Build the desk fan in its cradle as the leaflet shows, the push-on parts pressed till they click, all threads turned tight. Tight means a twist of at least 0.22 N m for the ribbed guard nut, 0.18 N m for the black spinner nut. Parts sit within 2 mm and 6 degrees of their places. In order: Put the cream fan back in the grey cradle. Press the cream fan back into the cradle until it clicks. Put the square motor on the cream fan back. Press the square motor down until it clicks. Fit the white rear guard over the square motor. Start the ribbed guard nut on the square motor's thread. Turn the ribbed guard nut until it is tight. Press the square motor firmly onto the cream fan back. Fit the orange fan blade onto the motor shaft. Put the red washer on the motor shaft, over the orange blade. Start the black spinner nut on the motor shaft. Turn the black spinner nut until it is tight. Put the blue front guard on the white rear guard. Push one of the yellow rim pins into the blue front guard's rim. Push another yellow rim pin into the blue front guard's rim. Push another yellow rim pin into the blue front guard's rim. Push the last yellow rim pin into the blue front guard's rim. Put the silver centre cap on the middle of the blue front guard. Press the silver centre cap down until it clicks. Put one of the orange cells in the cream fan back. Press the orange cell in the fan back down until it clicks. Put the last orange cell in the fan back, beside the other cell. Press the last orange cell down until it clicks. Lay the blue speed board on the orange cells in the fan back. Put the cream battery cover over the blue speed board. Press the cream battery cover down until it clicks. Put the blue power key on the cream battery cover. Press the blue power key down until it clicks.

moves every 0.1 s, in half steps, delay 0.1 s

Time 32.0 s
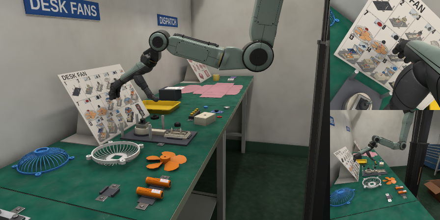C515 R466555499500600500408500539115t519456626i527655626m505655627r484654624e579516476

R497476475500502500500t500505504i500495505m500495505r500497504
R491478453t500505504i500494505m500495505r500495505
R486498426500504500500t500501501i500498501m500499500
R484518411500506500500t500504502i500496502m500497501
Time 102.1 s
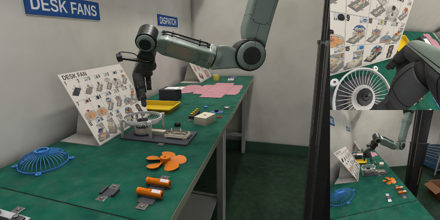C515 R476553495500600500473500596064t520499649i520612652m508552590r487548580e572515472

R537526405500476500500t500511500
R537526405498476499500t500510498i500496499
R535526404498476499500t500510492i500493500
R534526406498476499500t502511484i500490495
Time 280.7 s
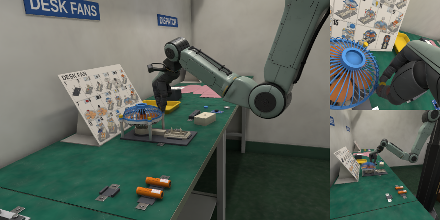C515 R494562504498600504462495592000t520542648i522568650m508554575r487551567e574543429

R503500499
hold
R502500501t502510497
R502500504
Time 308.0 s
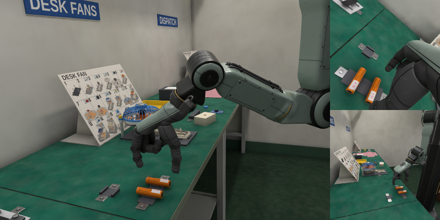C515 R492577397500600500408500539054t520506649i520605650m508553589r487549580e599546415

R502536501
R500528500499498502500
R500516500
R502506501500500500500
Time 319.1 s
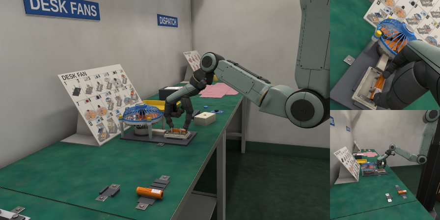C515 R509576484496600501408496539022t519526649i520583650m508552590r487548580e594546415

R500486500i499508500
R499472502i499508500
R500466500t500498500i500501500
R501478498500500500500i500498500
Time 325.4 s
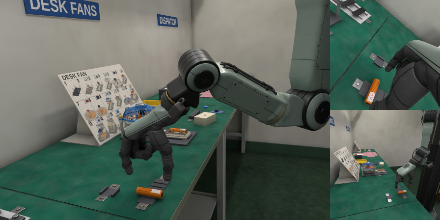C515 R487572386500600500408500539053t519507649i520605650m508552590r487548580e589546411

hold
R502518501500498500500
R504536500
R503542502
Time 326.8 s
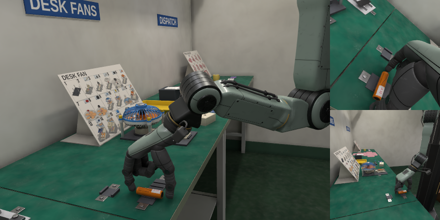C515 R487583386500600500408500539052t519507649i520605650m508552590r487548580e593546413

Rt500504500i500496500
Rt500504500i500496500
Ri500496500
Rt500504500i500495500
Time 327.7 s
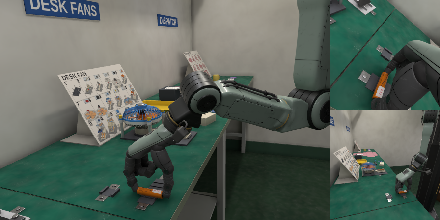C515 R487583386500600500408500539041t519514649i519596650m508552590r487548580e593546413

Rt501513499i501488499
Rt500514499i501486499m500500496r500500496
Rm500500496r500500497
Rt501514499m500500496r500500497
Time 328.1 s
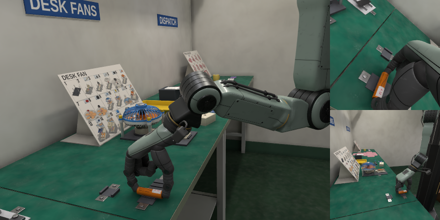C515 R487583386500600500408500539038t519516649i519594650m508552585r487548575e593546413

Rm500500496r500501497
R500498500
R500484500m500500496r500501497
R500468504
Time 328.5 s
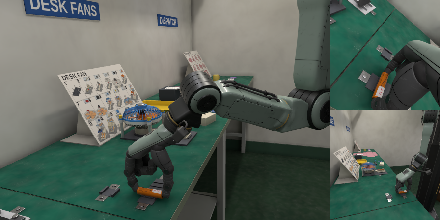C515 R487583386500600500408500539038t519516649i519594650m508552580r487549571e593546413

R505462526m500501497r500501497
R513466552
R517476576
R518486593m500501499r500501499
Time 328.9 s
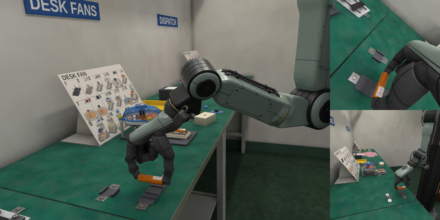C515 R489575396500600500408500539039t519516649i519594650m508553576r487550568e596546414

R520492599
R521492597
R521490597
R521492597
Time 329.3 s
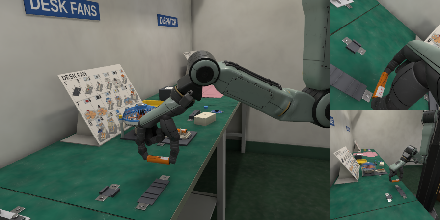C515 R494573418500600499408500538039t519516649i519594650m508554576r487551567e604546414

R520492599
R521492600
R521492597
R521490597
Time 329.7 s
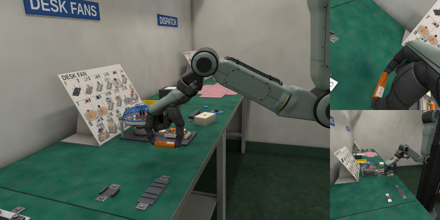C515 R498571437500600499408500538039t519516649i519594650m508554576r487551567e605546411

R520490599
R520492599
R520492599
R521492597
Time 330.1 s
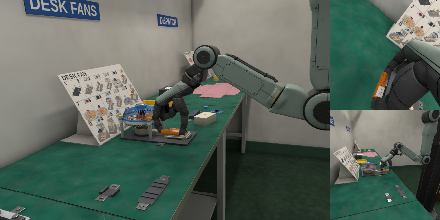C515 R503569462500600499408500538039t519516649i519594650m508554576r487551567e599546411

R519500591
R517514580
R509530550
R504538521t500514498
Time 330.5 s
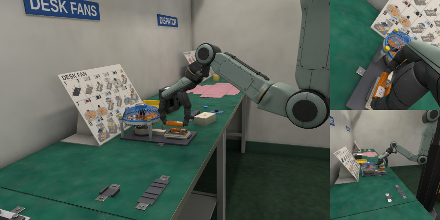C515 R507571478500600499408500538039t519516649i519594650m508554576r487551567e593546416

R502528504
hold
R499500497
hold
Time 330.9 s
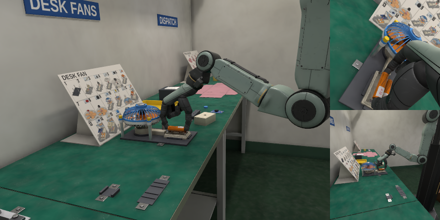C515 R507576479500600500408500538039t519516648i519595650m508554576r487551567e594546415

R500500500
R500506500501498505500
R501512498502498508500
R501514498501498505500
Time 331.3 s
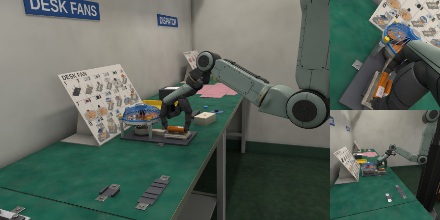C515 R507577479498600500407498538039t519516648i519595650m508554576r487551567e596546413

R498512499
R498508499
hold
hold
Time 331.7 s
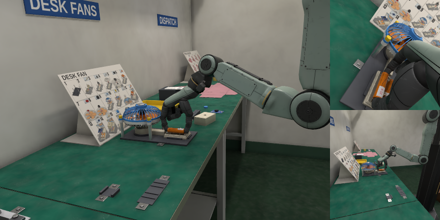C515 R507578479496600501407496537039t519516648i519595650m508554576r487551567e596546413

R500506500t500507500i501493499
Rt501500500i500499500
Rt500499500i500501500
hold
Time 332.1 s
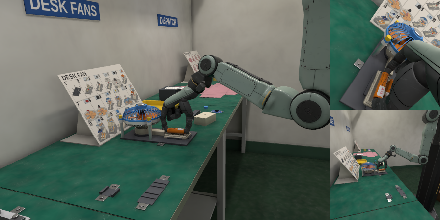C515 R507578479496600501407496537041t519514648i519596650m508554576r487551567e596546413

Rt500499500i500501500
Rt500499500
Rt500495500i500505500m500500501r500500501
Rt500494500i500506500m500499506r500498506
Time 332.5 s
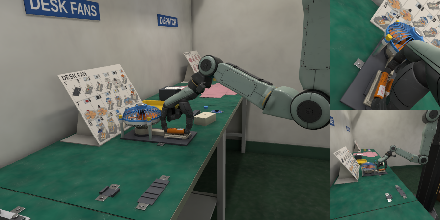C515 R507578479496600501407496537044t519513648i519599650m508554576r487551568e596546412

Ri500504500m500500507r500499506
Rt501499501i500501500m500500507r500499507
Rt501501501i500499500m500500507r500499506
Rm500499506r500499505
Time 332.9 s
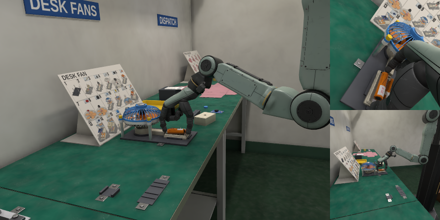C515 R507579479496600501407496537049t519509649i519602650m508553585r487549576e596546412

Rr500499503
Rt500501500m500500502
R500492500r500500501
R500482500
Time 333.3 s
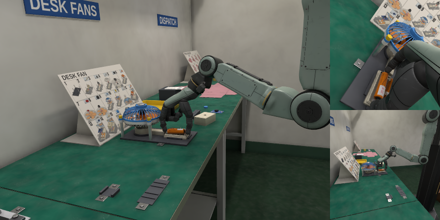C515 R507578479496600501407496537048t519510649i519602650m508552589r487548579e596546412

R499476502499500497500
R499474502
R499480502
R500492500
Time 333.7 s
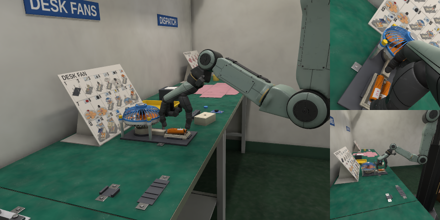C515 R507573479497600501407497537048t519510649i519602650m508553589r487549580e595546414

hold
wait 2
Rt500504500i500496500
Rt500508500i500493500
Rt500510500i500490500
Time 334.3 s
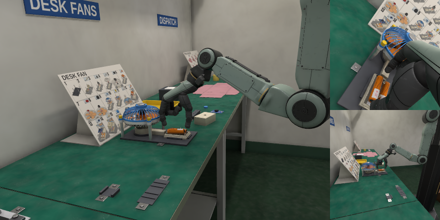C515 R507573479497600501407497537044t519512649i519599650m508553589r487549580e594546414

Rt500511500i500489500
Rt500510500i500494500
Rt500503500i500494500
Rt500503500i500496500
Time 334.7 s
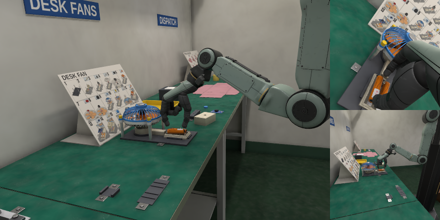C515 R507573479497600501407497537026t519525649i519589650m508552589r487549580e594546414

Rt500502499i500495499
Rt500508498i501491498m500500498r500500498
Rt500501500i500499500m500500501r500499500
Rm500500501r500500501
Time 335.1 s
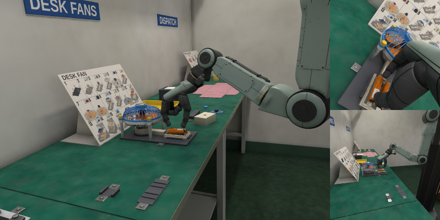C515 R507573479497600501407497537018t519530648i520581649m508552588r487549579e594546414

Rr500500501
hold
hold
R499508497
R499518497
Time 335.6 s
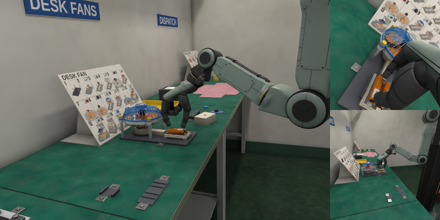C515 R507573479497600501407497537022t519527649i520584650m508552589r487548580e595546414

R500520500
R500518500
R500520500
R500522500t501501500
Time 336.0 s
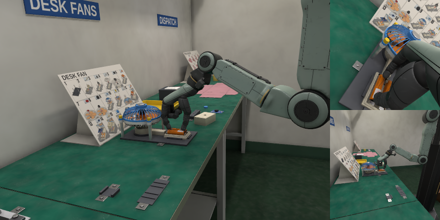C515 R506576479497600501407497537023t519525649i520584650m508552589r487548580e595546413

Rt501503499i500501500
hold
Ri500501500
hold
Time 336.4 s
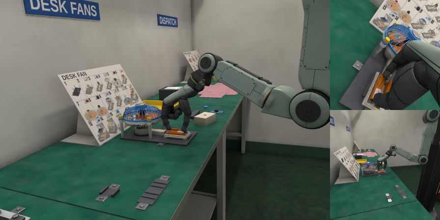C515 R506576479496600501407496537024t519525648i520584650m508552590r487548580e596546413

R501516498t501505500i500499500
R500500500t501503500i499500500
R503482499t501500500i500502500
R509470494t501497500i500504500
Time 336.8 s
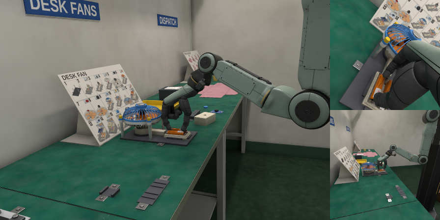C515 R507575479497600501407497537023t520527648i520585650m508552590r487548580e595547414

R521468485t500497500
R529482480
R527494479
R517500487
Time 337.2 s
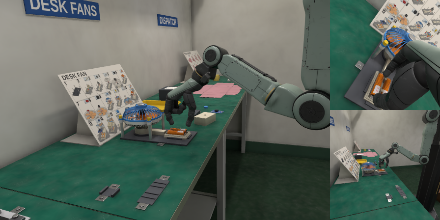C515 R512571474497600501407497537027t520524648i520588650m508552590r487548580e599546410

hold
hold
hold
hold
hold
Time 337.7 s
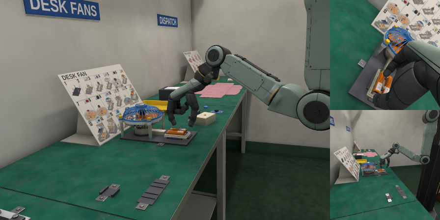C515 R513571474497600501407497537027t520524649i520589650m508552590r487548580e599546409

Rt500498501i500502501
Rt500491502i499511502
Rt500479502i499523502
Rt500472499i500526499
Rt500473497i501523496
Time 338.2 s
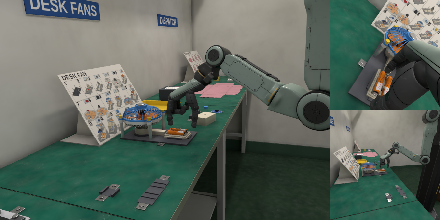C515 R513571474497600501407497537060t520504651i519613652m508552590r487548580e599546410

hold
hold
hold
hold
hold
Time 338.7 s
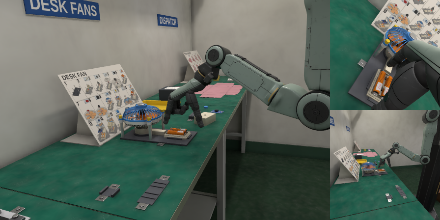C515 R513571474497600501407497537081t519487647i520622649m508552590r487548580e599546410

R506482513498506499500t500508501i500496500
R516468528498514499500t500511501i500493500
R526476546497524501500t500513501i500491500
R534494560497532501500t500511500i500493499
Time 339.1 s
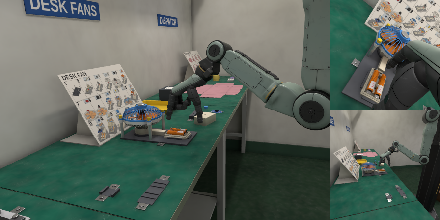C515 R516566480497600499412498547066t520498649i520613650m508552590r487548580e597546412

R538504565497536501500t500511500i500493500
R538504565499536502500t500510499i500491500
R536504564499536502500t500510494i500490495
R535504566500536500500t501511486i500490489
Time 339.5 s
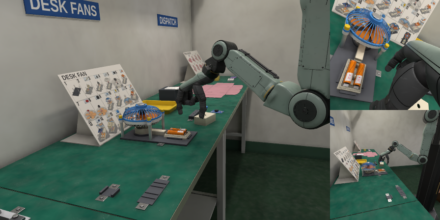C515 R524567494495600498428498569046t520512647i520601649m508552590r487548580e596546413

R537504567500536500500t502510483i501491485
R538504565499536502500t501504490i501496492
R538504565499536502500t501503493i501496492
R537504567502536501500t500504496i499500501
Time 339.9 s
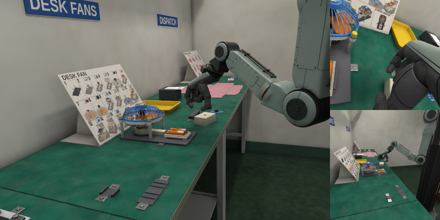C515 R533568511493600498452498588031t522522630i521591633m508552590r487548580e593546417

R535504566502536501500t501506497i500497502m500500498r500500498
R536504564499536502500t500500499i501498497m499500500r499500500
R536504564499536502500t500499502i501497497m500500499r500500499
R537504567502534501500t499501502i500496497m500500497r500500497
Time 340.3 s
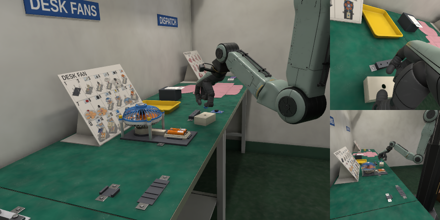C515 R541569525491600499477499597027t522524629i522589633m508552588r486548579e591546424

R535504566502534501500t500499500i500501498m500500501r500500501
R536504564502536501500t500499500i500501500
R536504564502536501500t501503498i501497497m500500499r500501500
R538504565502536501500t500499499i500501499m500500501r500500501
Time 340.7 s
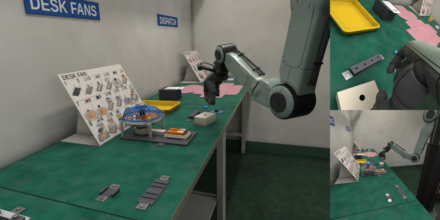C515 R550570540489599502504499600025t522526629i522586630m508552588r486549579e588545432

R538502565502536501500
R536504564502536501500
R536504564503536502500
R536504564503536502500
